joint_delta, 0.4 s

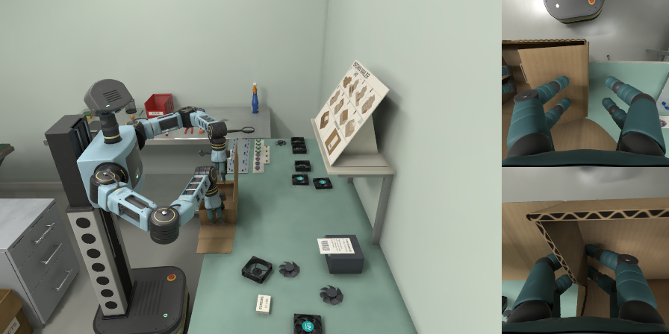R joints 75 42 -82 115 -110 92 169, 443 -123 820, 16 -3 -99, 12 99 -1, 0, tips 21 -9 130, 19 6 127, -19 5 128, -19 -9 129. L joints 93 34 -85 100 -84 93 150, 457 84 910, -1 -6 -100, 12 99 -6, 49, tips 19 34 131, 19 -31 131, -19 -30 130, -19 35 132. Torso joints 590. Base. Camera 508 -1251 1698, 6 87 -49, 100 -8 -3

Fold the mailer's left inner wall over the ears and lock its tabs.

R491502493506484486510500t500512496i500484491m500487493r500516492 L466463460494447465526505t500500500i500495501m500492501r500500500 T499 B500500500
